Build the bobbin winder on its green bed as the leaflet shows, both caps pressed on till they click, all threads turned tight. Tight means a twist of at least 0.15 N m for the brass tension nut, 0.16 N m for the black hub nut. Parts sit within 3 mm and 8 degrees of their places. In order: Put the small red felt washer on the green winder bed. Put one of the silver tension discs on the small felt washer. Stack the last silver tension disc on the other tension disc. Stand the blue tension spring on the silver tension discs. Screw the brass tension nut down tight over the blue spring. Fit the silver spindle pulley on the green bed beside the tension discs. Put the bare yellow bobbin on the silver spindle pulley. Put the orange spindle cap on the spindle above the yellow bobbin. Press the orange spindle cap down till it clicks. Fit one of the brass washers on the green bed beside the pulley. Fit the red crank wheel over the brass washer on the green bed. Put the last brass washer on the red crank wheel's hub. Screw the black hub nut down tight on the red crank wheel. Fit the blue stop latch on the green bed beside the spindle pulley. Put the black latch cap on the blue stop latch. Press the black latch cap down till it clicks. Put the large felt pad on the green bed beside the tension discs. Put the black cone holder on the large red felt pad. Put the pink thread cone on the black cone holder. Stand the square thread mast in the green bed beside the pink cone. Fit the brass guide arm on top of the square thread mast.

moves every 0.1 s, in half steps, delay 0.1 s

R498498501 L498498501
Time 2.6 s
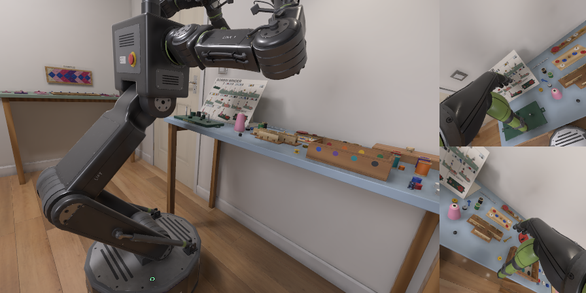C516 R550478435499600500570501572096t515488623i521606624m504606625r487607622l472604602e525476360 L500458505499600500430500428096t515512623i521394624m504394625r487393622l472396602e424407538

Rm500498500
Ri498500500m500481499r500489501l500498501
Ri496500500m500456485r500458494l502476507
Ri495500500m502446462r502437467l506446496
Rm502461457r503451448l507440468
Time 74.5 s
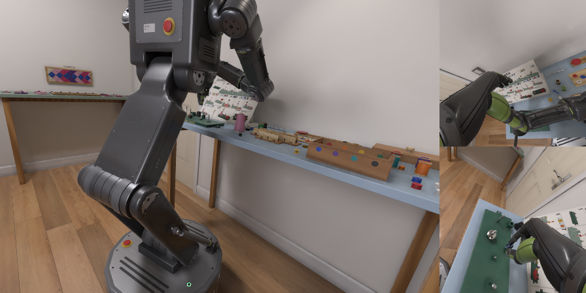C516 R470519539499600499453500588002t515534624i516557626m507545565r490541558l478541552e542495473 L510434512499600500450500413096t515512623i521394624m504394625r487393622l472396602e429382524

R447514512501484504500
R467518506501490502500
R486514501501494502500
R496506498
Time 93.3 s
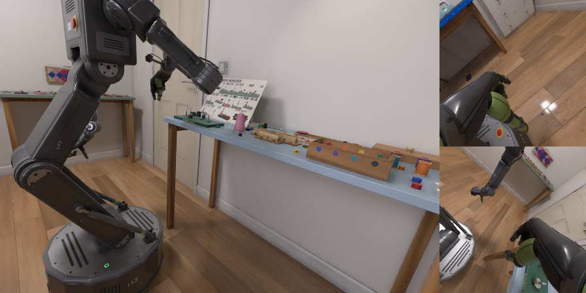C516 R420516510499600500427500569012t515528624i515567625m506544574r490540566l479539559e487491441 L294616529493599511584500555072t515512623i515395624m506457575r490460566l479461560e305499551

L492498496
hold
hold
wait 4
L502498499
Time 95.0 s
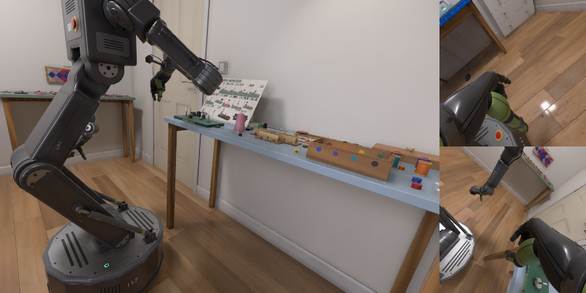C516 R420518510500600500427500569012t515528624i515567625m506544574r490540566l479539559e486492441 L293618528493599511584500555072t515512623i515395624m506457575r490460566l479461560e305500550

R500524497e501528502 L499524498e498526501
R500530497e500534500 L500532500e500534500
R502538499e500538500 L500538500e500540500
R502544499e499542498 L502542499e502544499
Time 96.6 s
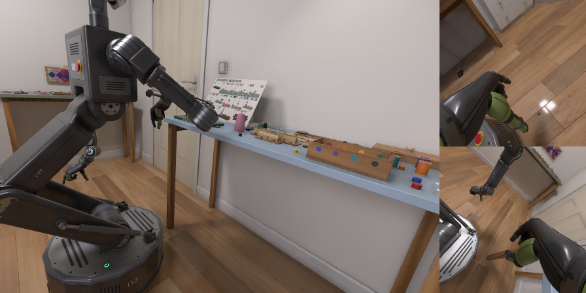C516 R420553510500600500427500569012t515528624i515567625m506544574r490540566l479539559e486526440 L293654528493599511584500555072t515512623i515395624m506457575r490460566l479461560e305534549

R502538499e500540500 L502536499e500540500
R502538499e500540500 L500536500e498538501
R502540499e500542500 L500540500e502542499
R502542499e500542500 L500540500e500542500
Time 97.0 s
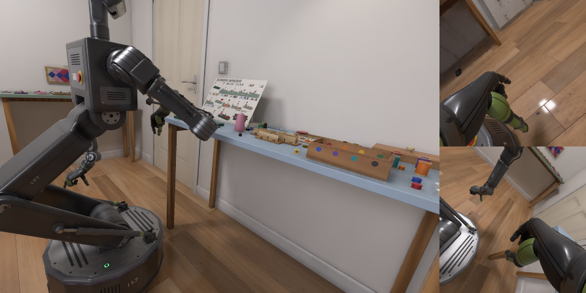C516 R420561510500600500427500569012t515528624i515567625m506544574r490540566l479539559e486534440 L293661528493599511584500555072t515512623i515395624m506457575r490460566l479461560e305543549

R502540499e501540502 L502538499e498540501
R502540499e500542500 L500540500e500542500
R501540502e500542500 L500540500e500542500
R501542502e500542500 L502540499e502542499
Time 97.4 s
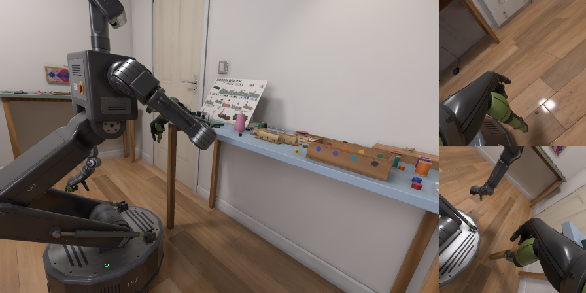C516 R420571509499600500427500569012t515528624i515567625m506544574r490540566l479539559e486544440 L293672528493599511584500555072t515512623i515395624m506457575r490460566l479461560e305552549

R502540499e500540500 L502538499e500540500
R502538499e500540500 L500538500e500540500
R503536500e500540500 L501536502e498538501
R503540500e500540500 L501538502e500540500
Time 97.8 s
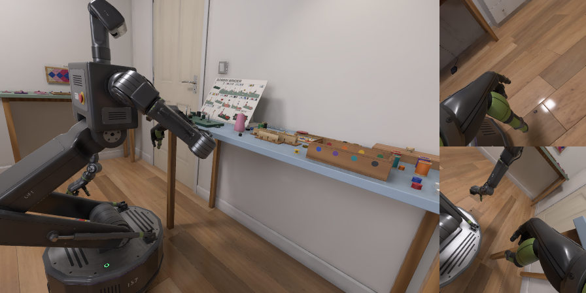C516 R420580510500600500427500569012t515528624i515567625m506544574r490540566l479539559e486553440 L293681528493599511584500555072t515512623i515395624m506457575r490460566l479461560e305561549

R502540499e500540500 L500538500e500540500
R502540499e500540500 L502538499e500540500
R500540500e500540500 L502538499e500540500
R500540500e500540500 L500538500e500540500
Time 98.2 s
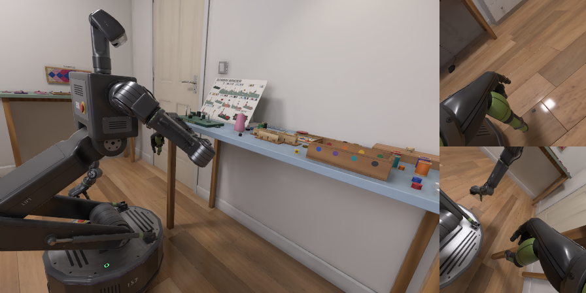C516 R420589509500600500427500569012t515528624i515567625m506544574r490540566l479539559e486562440 L293690528493599511584500555072t515512623i515395624m506457575r490460566l479461560e305570549

R503538500e500540500 L500538500e500540500
R503538500e500540500 L500538500e500540500
R503540500e500540500 L502538499e500540500
R502540499e500540500 L502538499e500540500
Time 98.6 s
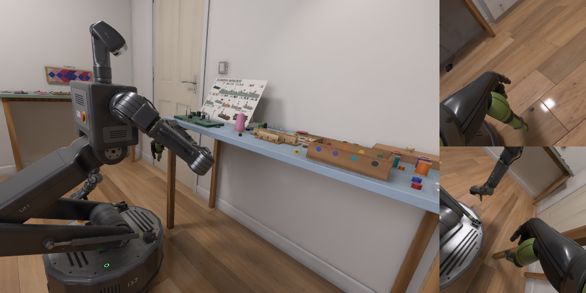C516 R420598510500600500427500569012t515528624i515567625m506544574r490540566l479539559e486570440 L293698528493599511584500555072t515512623i515395624m506457575r490460566l479461560e305579549

R502538499e500540500 L500536500e498540501
R500538500e501540502 L500536500e498538501
R501540502e501540502 L500538500e500540500
R503540500e500540500 L501538502e500540500
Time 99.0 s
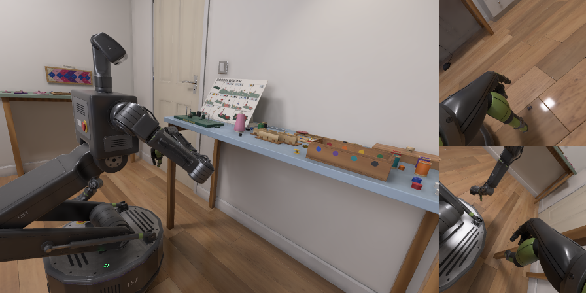C516 R420607509500600500427500569012t515528624i515567625m506544574r490540566l479539559e486579440 L293707528493599511584500555072t515512623i515395624m506457575r490460566l479461560e305588549

R503536500e500540500 L501534502e498538501
R502530499e502538503 L500530500e496534505
R500524500e504532505 L500524500e495528506
R500518500e502522503 L500516500e497520502
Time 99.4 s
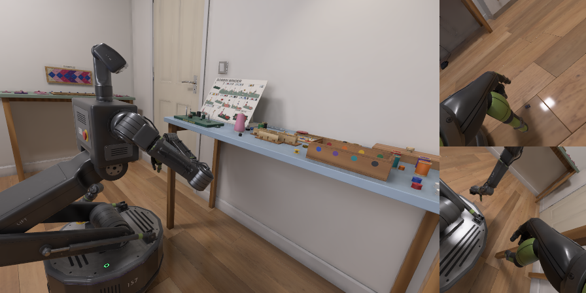C516 R420614509500600500427500569012t515528624i515567625m506544574r490540566l479539559e486588440 L293715528493599511584500555072t515512623i515395624m506457575r490460566l479461560e305596549

R502512499e500512500 L500508500e500512500
L500504500
R503502500
hold
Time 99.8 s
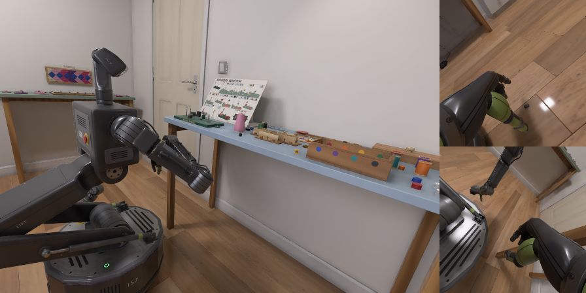C516 R420616509500600500427500569012t515528624i515567625m506544574r490540566l479539559e487591441 L293717528493599511584500555072t515512623i515395624m506457575r490460566l479461560e304599550

hold
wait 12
R500508500e500510500 L500508500e500510500
R500524500e500526500 L500522500e500526500
R502538499e500538500 L502534499e500538500
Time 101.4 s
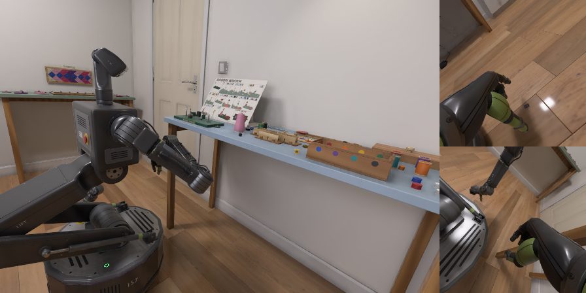C516 R420616510500600500427500569012t515528624i515567625m506544574r490540566l479539559e487592441 L293717528493599511584500555072t515512623i515395624m506457575r490460566l479461560e305600550

R503538500e500540500 L500536500e498538501
R503530500e501532502 L500528500e498530501
L500512500
hold
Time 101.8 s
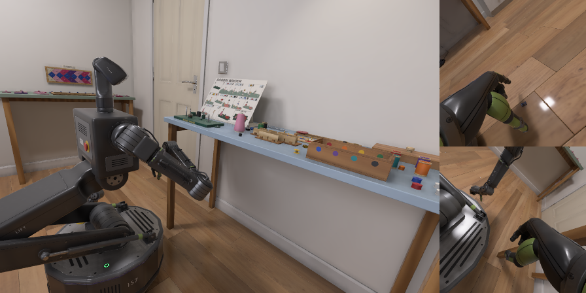C516 R420625509500600500427500569012t515528624i515567625m506544574r490540566l479539559e487600441 L293725528493599511584500555072t515512623i515395624m506457575r490460566l479461560e304607550

hold
hold
R500502500
hold
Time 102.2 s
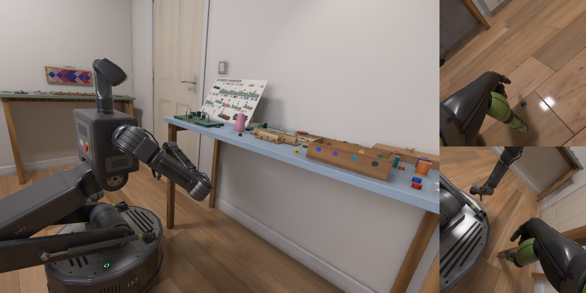C516 R420625510500600500427500569012t515528624i515567625m506544574r490540566l479539559e487600441 L293726528493599511584500555072t515512623i515395624m506457575r490460566l479461560e304608550

hold
L500502500t500495502i500510502
L500506500t500488502i500517502
L499506498t500488501i500515501
